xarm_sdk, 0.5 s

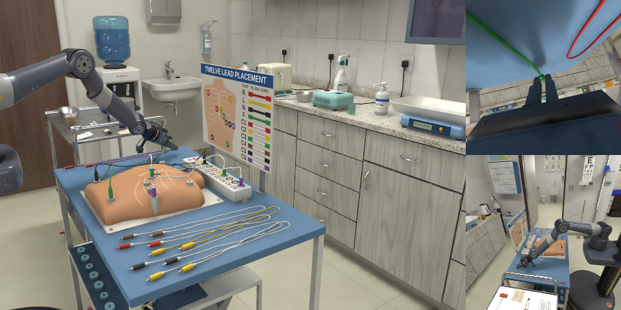R 783 225 38, 77 18 -62, -23 97 0, 11. Base. Camera 103 -1300 563, 51 79 -32, 84 -55 -1
arm.set_servo_cartesian([783.1, 224.6, 37.8, 179.7, 52.0, -167.2])
arm.set_gripper_position(82)
base.move(0.0, 0.0, 0.0)

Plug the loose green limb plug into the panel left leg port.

arm.set_servo_cartesian([780.1, 195.3, 92.9, 162.0, 50.1, -193.4])
arm.set_gripper_position(0)
